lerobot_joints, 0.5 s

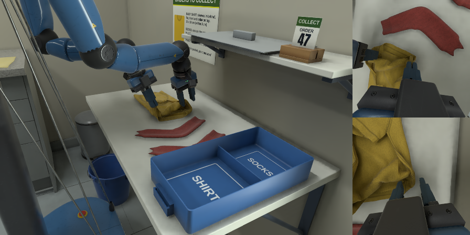R joints -18 15 74 4 -71 -77, 563 -43 874, 27 15 -95, 96 5 28, 42. L joints -39 -5 99 0 -69 -46, 407 -52 890, 33 -27 -90, -94 -12 -31, 2. Torso joints 806. Base. Camera 73 -860 1257, 43 79 -44, 88 -47 1
{"right_j1.pos": -18.1, "right_j2.pos": 14.7, "right_j3.pos": 74.3, "right_j4.pos": 3.8, "right_j5.pos": -71.2, "right_j6.pos": -76.5, "right_grip.pos": 45, "left_j1.pos": -39.4, "left_j2.pos": -4.8, "left_j3.pos": 98.9, "left_j4.pos": -0.2, "left_j5.pos": -68.7, "left_j6.pos": -46.5, "left_grip.pos": 2, "t1.pos": 806.3, "forward.pos": 0.0, "left.pos": 0.0, "turn_left.pos": 0.0}

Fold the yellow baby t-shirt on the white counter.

{"right_j1.pos": -16.1, "right_j2.pos": 10.1, "right_j3.pos": 85.8, "right_j4.pos": 6.0, "right_j5.pos": -77.1, "right_j6.pos": -78.5, "right_grip.pos": 53, "left_j1.pos": -39.4, "left_j2.pos": -4.8, "left_j3.pos": 98.9, "left_j4.pos": -0.2, "left_j5.pos": -68.6, "left_j6.pos": -46.5, "left_grip.pos": 0, "t1.pos": 806.3, "forward.pos": -0.1, "left.pos": -0.1, "turn_left.pos": 0.0}
